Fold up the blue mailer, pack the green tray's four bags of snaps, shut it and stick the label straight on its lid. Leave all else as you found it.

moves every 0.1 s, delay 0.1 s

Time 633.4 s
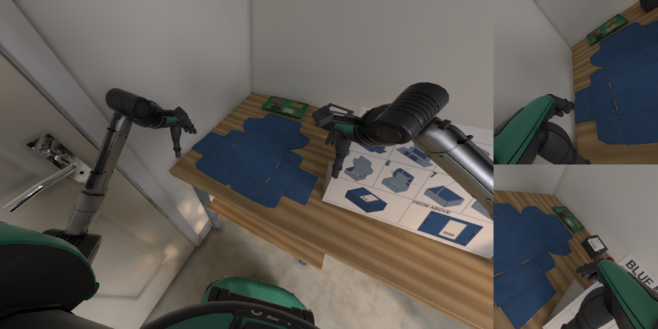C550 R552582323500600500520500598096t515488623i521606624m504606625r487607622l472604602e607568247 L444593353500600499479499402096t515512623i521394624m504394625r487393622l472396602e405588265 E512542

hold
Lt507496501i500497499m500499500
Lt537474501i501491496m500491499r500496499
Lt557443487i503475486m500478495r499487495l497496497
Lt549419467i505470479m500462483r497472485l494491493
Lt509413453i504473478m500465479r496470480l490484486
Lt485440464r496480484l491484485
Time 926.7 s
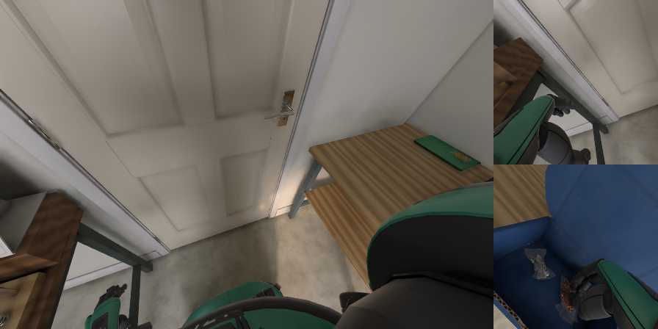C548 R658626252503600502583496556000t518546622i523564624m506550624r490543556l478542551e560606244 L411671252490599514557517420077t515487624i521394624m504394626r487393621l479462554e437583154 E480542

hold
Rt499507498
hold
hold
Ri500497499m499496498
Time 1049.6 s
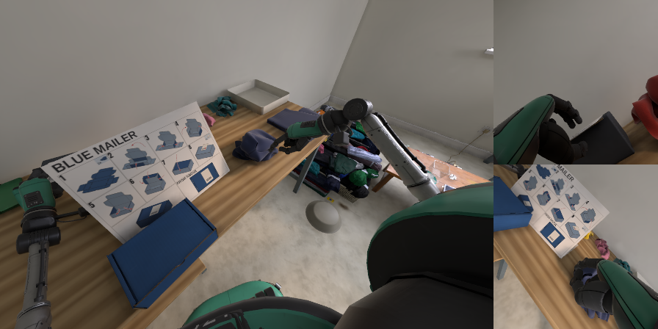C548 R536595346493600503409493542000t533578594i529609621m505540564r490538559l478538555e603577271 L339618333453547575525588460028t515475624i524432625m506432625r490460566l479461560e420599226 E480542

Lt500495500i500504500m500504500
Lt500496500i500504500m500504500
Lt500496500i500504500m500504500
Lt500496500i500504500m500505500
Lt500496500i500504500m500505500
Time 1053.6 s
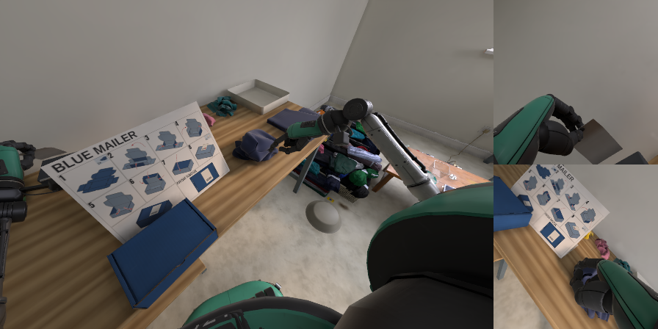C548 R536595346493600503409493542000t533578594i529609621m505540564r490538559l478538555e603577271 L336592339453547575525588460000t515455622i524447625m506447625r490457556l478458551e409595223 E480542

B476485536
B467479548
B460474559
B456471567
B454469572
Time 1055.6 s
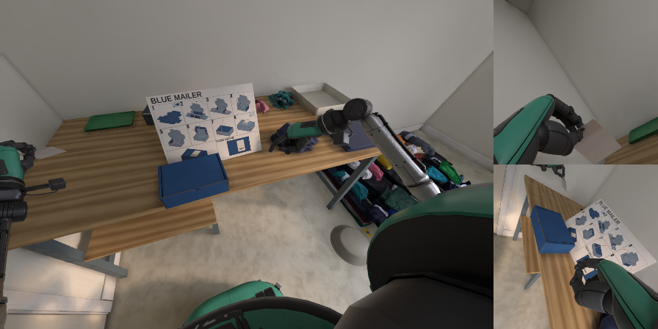C548 R536595346493600503409493542000t533578594i529609621m505540564r490538559l478538555e603577271 L336592339453547575525588460000t515455622i524447625m506447625r490457556l478458551e409595223 E480542

hold
hold
R494501503500498500500 L517490493496506499500
R487502506500497501500 L535482487492512497500
R484502507501496501500 L546480483490515496500
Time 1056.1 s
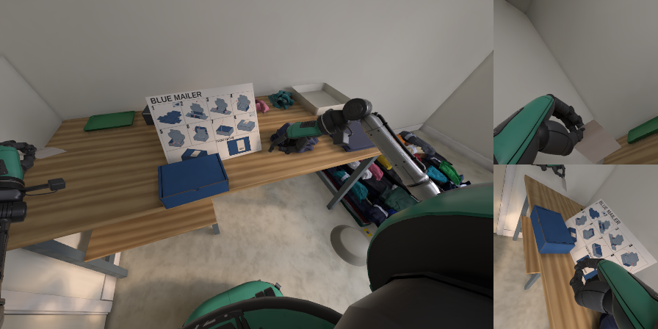C548 R535595347493600503409493541000t533578594i529609621m505540564r490538559l478538555e602577271 L338590338456548575524588458000t515456623i524447625m506447625r490457556l478458551e407594219 E480542

R484502507501496501500 L548482484490515495500
R485502507500496501500 L550484487489516495500
R485503508500497501500 L551487491489515495500
R484503508501496501500 L552492493493510497500
R484503508501496501500 L554496496498503499500
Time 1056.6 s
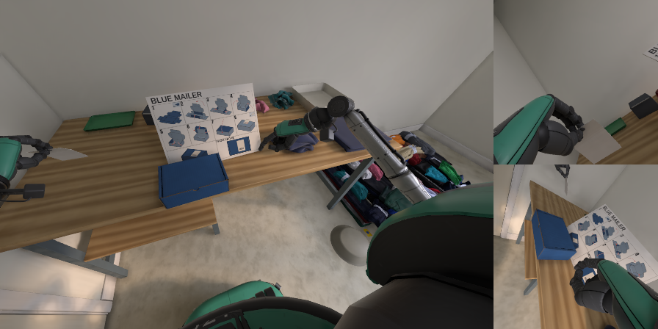C548 R527597351492600502407491534000t533578594i529609621m505540564r490538559l478538555e598578278 L363582331479564574517577438000t515456623i524447625m506447625r490457556l478458551e386574197 E480542

R485502507500496501500 L555499499501499500500
R485502507500497501500 L554500502502498500500
R484502508501496501500 L554502503502498500500e529533508
R484502508501496501500 L554503503502498501500e532532511
R484502507501496501500 L554504504502498501500e537531512
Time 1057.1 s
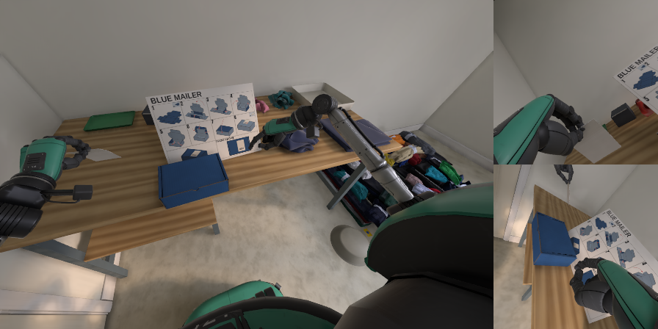C548 R519598355490600502404490528000t533578594i529609621m505540564r490538559l478538555e591579284 L391582330480564574517576438000t515456623i524447625m506447625r490457556l478458551e396586197 E480542

R485502507501497501500 L553505505502497500500e542530513
R485502508500497502500 L553507506503497501500e546528513
R485503507500496501500 L554509507504498501500e551526511
R484503507501496501500 L553511508506498502500e556522508
R484502508501497501500 L552513509506498502500e556517506
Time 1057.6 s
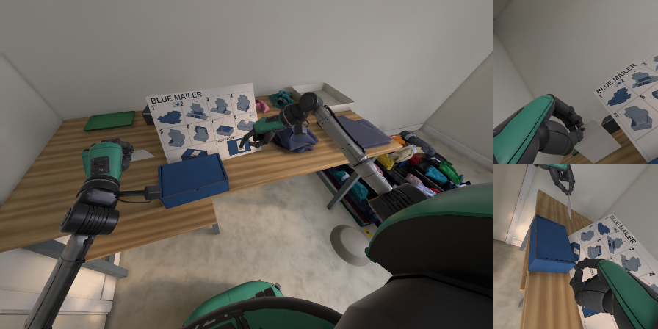C548 R510600358488599502403488521000t533578594i529609621m505540564r490538559l478538555e584580290 L419585333475560576519580443000t515456623i524447625m506447625r490457556l478458551e418601203 E480542

R484502507500497501500 L552515510506499502500t505467480i494522488m498523484e542510508
R485502507500496501500 L552515511506499502500e521504513
R484502507501496501500 L551515511507498503500e504500519
R485502507501496501500 L547513510507498503500e496498524
R490502504 L530508506e495498518
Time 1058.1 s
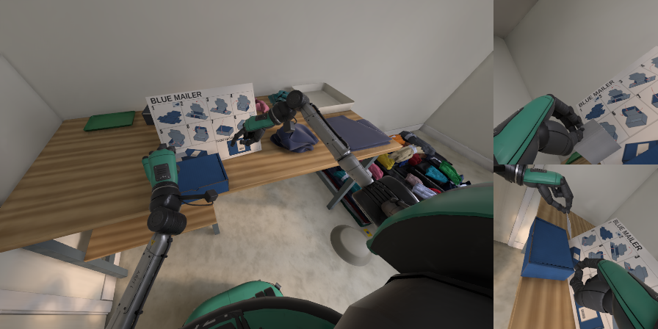C548 R502601362487599502402487514000t533578594i529609621m505540564r490538559l478538555e576580295 L446592339470551581518586453000t515456623i523447625m506447624r490457556l478458551e436606209 E480542

hold
hold
hold
hold
hold
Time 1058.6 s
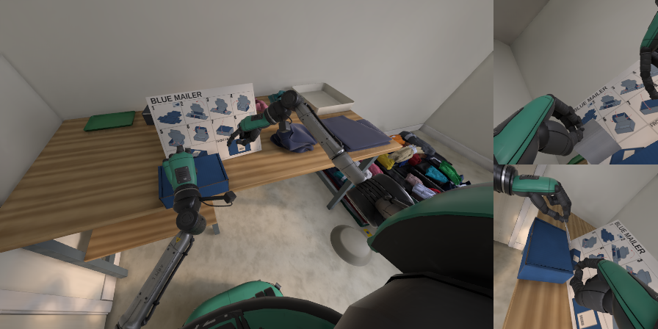C548 R500602364486599502402486512000t533578594i529609621m505540564r490538559l478538555e574580296 L453594340468547582517588456000t515456623i523447625m506447624r490457556l478458551e434606214 E480542

hold
hold
R491502499 L500508500500501500500i495523487e492499501
R481506498500500501500 L499517500e489498501
R475508498 L499519500500501500500
R475508498500500502500 L500515500
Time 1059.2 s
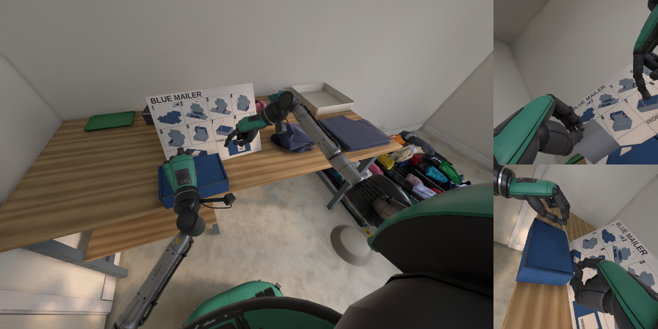C548 R497602363486599502402486512000t533578594i529609621m505540564r490538559l478538555e572581297 L453596340469547583516588456000t515456623i523447625m506447624r490457556l478458551e432605214 E480542

R477508497 L501512498500501500500
R477508497 L502511495
R477507497501501501500 L502512493
R475508497 L502513492t505467481
R470510491500500501500 L503513492
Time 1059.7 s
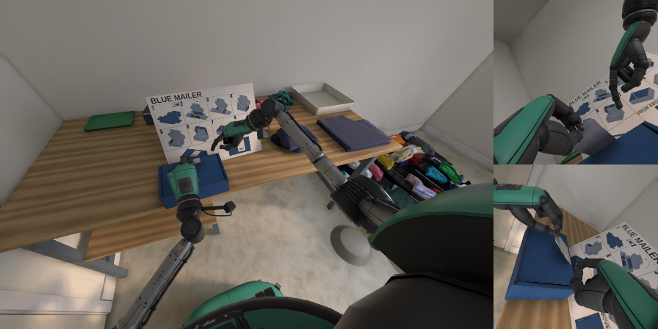C548 R485607362484599502402484512000t533578594i529609621m505540564r490538559l478538555e565583297 L454603339470547583516588456000t515456623i523447625m506448624r490457556l478458551e431605212 E480542

R465512485 L504513492
R465514482 L503513492
R469514484 L503512492
R480514489 L502507495
R491513494
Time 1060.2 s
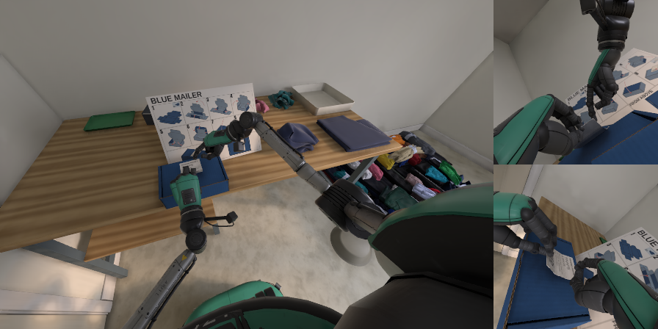C548 R467614355483599502402483512000t533578594i529609621m505540564r490538559l478538555e557586296 L455611334470547583516588456000t515456623i523447625m506448624r490457556l478458551e431605210 E480542

R498513498 L500500500
R500513499
R500514498
R499512498
R500509498
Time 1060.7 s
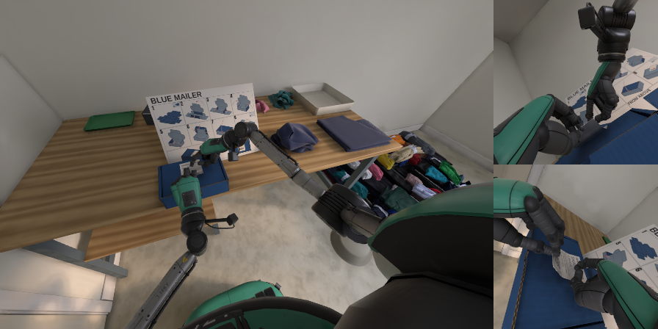C548 R465620354483598502402482512000t533578594i529610621m505540564r490538559l478538555e555588294 L455611334470547583516588456000t515456623i523447625m506448624r490457556l478458551e430605209 E480542

Ri499499501
hold
hold
Ri500496502
Lt502482492i497512495m499512493
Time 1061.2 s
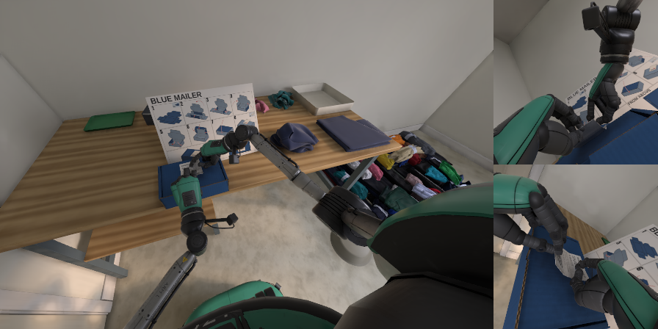C548 R464621353481598502403480512000t533578594i529612620m505540564r490538559l478538555e555589293 L455611334470547583516588456000t515456623i523447625m506448624r490457556l478458551e430605210 E480542

Ri500496502 L499498501t500499500i500501500m500501500
Ri499495502 L499497502t501501500i500499500m501499500
L498497502t501501500i501498500m503498500
R499505500 L499498502t501502499i500498499m501498499
Ri500494502 L499498502t500502500i500498500m500498500
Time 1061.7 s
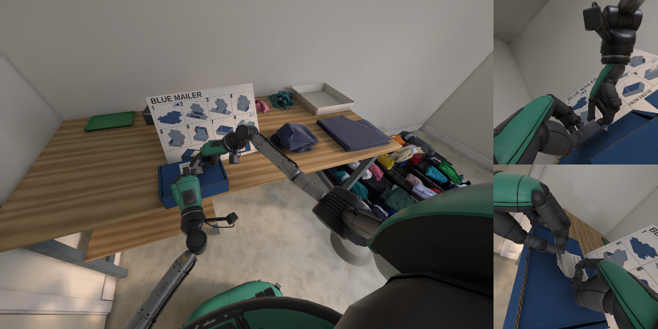C548 R464621353480598503403480512000t533578594i529612621m505540564r490538559l478538555e555589293 L455611334470547583516588456000t515458623i523445625m505446625r490457556l478458551e430605210 E480542

L499498502t500511501i500491500m500491500r500502503l500501503
Ri500494502 L499498502t500519501i501486501m501486501r500503504
L499498502t501521501r500502506l501502506
L499497502t500517500l500501503
Ri499494503 L499497502m500498500l500500503
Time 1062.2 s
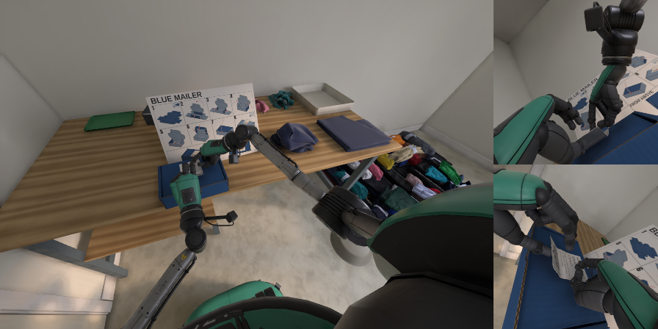C548 R464621354480598503403480512000t533578594i529611621m505540564r490538559l478538555e555589293 L455609335470547583516588456029t515476624i524432625m506432625r490460560l478460554e430605210 E480542

L499498502r500500502l500500502
Ri499493503 Lt500501500r500500502
Ri499495502 Lt500498500r500500502
Lt500496500r500500502l501500501
L500500501t500495500
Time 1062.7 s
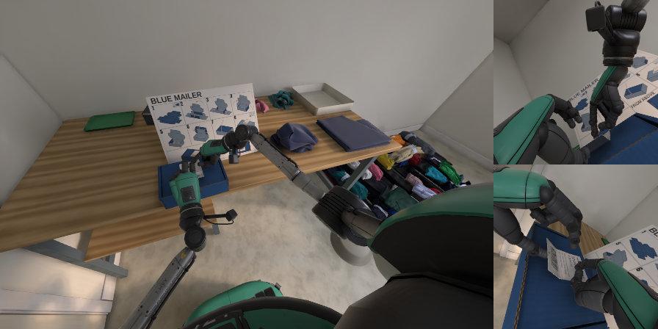C548 R464621354480598503403480512000t533578594i529611622m505540564r490538559l478538555e555589293 L455608336470547583516588456039t515484624i524430625m506431625r490460564l478460558e430605211 E480542

Ri499495501 Lt500495500
Lt500495500l500501501
Ri499494502 Lt500495500
Ri499493502
Lt501496500
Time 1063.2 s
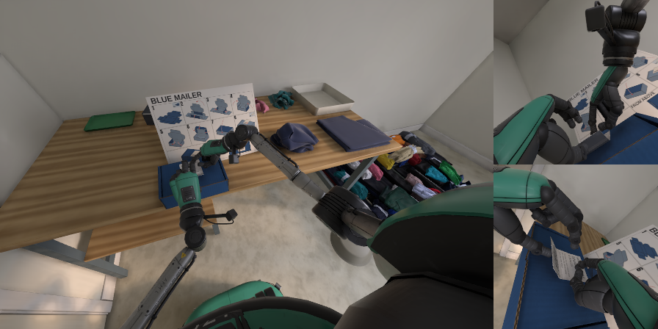C548 R464621353480598502403480512000t533578594i529611621m505540564r490538559l478538555e555589293 L455608336470547583516588456033t515478624i524430625m506431625r490460566l479461560e431605211 E480542

L500500498
Ri499493503 L502499495
Ri499492503 L503499492
L504499490
L504499489
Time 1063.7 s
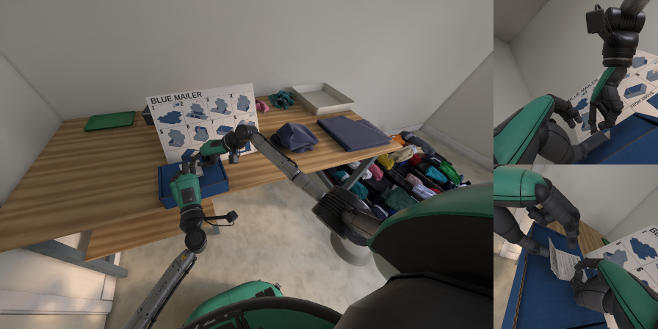C548 R464621353480598502403480512000t533578594i530610621m505540564r490538559l478538555e555589293 L455609334470547583516588456033t516478625i524430625m506430625r490460566l479461560e431605209 E480542

Ri497494502 L505498489t499495499
L505498489t499494499
L505498489
Ri495494503 L505497488
L505497488t500494499
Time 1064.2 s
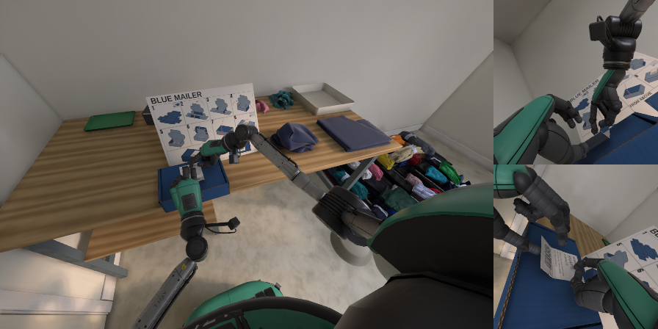C548 R464621353480598502403480511000t533578594i532609621m505540564r490538559l478538555e555589293 L457609330470547583516588456032t515478625i524430625m506430625r490460566l479461560e430605206 E480542

Ri494493503 L504497490t500497499
Ri494493503 L501499496t500502500
Ri494493502 Lt500503500
Lt500503500
hold
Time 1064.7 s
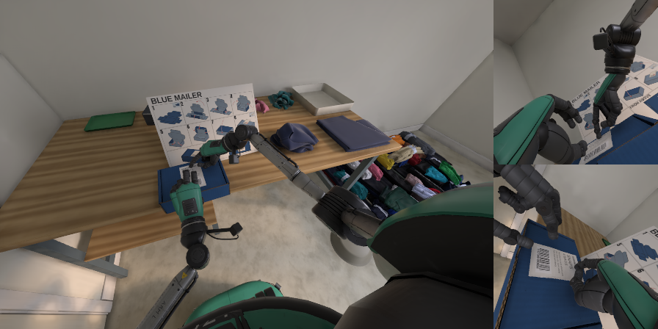C548 R464621353480598502403480511000t533578594i530610621m505540564r490538559l478538555e555589294 L458608326470547583516588456029t515474624i524430625m506430625r490460566l479461560e430605203 E480542

hold
hold
L500501502
Ri496492503
L500501502
hold
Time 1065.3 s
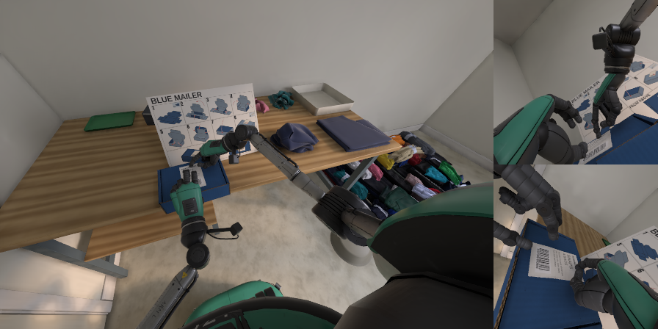C548 R464621353480598502403480511000t533578594i528610621m505540564r490538559l478538555e555589293 L459608326470547583516588456031t515476624i524430625m506430625r490460566l479461560e430605203 E480542

hold
Ri497492503
hold
R502502502 L502500496
R503495502 L505500486
R503488503 L506505482
R503483502i499494502 L505512484500499500500
R502484501i501501499 L503518490
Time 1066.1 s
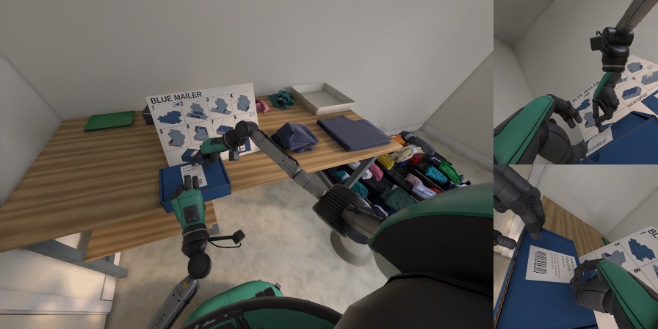C548 R465618353482598502402482512000t533578594i525603624m505540564r490538559l478538555e556588294 L461609320470547583516588455031t515476624i524430625m506430625r490460566l479461560e430605199 E480542

Ri503506498 L501523496500498500500
Ri503507498 L499521502
R500500500 L497514509
Ri501502499 L495506512
L495502511
